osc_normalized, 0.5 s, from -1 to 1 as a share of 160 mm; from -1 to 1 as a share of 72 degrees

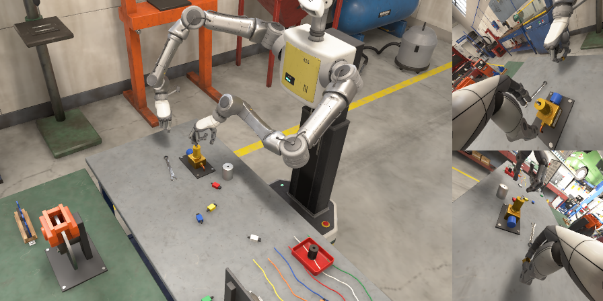R 632 -327 78, 0 0 -100, 40 91 0, 0, tips 18 40 122, 19 63 124, 7 49 68, -12 47 60. L 585 -73 155, 0 -1 -100, -87 50 0, 52, tips 13 -17 134, 25 -85 135, 7 -85 135, -11 -43 71. Base. Camera 1363 1169 1299, -46 -63 -63, -82 57 3

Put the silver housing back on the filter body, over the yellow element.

[0.000, 0.002, 0.001, 0.000, 0.000, 0.000, 1.00, 0.000, 0.000, 0.000, 0.000, 0.000, 0.000, 0.000, 0.000, 0.000, 0.000, 0.000, 0.000, -0.248, 0.498, -0.187, 0.000, 0.000, 0.000, -0.22, -0.007, 0.030, 0.000, 0.000, -0.032, 0.000, 0.000, -0.032, 0.000, 0.000, 0.000, 0.000, 0.000, 0.000, 0.000]
